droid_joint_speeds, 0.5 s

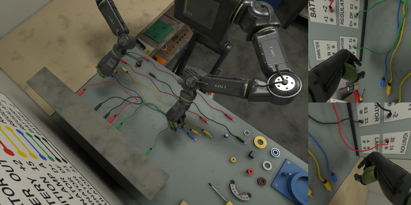R joints 95 43 -113 113 33 -80 53, 534 -246 102, 20 -61 -77, 95 30 0, 10, tips 15 29 124, 15 64 125, 6 43 74, -10 40 66, -21 39 60. L joints 95 46 -113 117 29 -74 48, 529 227 101, 30 56 -77, -89 47 -1, 10, tips 15 -29 124, 15 -64 126, 7 -44 74, -10 -40 67, -21 -39 59. Torso joints 458. Base. Camera 732 302 922, -26 -27 -93, -64 77 -5

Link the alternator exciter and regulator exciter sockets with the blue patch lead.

[-0.19, -0.11, 0.03, -0.09, 0.02, -0.38, 0.39, 0.90, 0.000, 0.000, 0.000, 0.000, 0.000, 0.000, 0.000, 0.000, 0.000, 0.000, 0.000, 0.000, 0.000, 0.000, 0.000, -0.19, -0.03, 0.04, -0.11, 0.02, -0.47, 0.41, 0.89, 0.000, 0.000, 0.000, 0.000, 0.000, 0.000, 0.000, 0.000, 0.000, 0.000, 0.000, 0.000, 0.000, 0.000, 0.000, -0.002, 0.000, 0.000, 0.000]
